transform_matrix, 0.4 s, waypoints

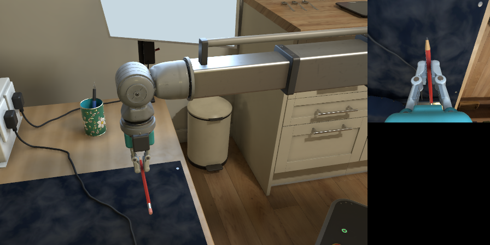R 620 597 846, 0 0 -100, -69 -72 0, 6. Camera 226 1038 1329, 46 -71 -54, -84 -55 0
matrix: 0.721 -0.693 -0.002 0.620 -0.693 -0.721 -0.004 0.597 0.002 0.004 -1.000 0.846; gripper: 0.006

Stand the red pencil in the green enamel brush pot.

matrix: 0.620 -0.747 0.241 0.716 -0.670 -0.664 -0.332 0.541 0.408 0.044 -0.912 0.862; gripper: 0.000
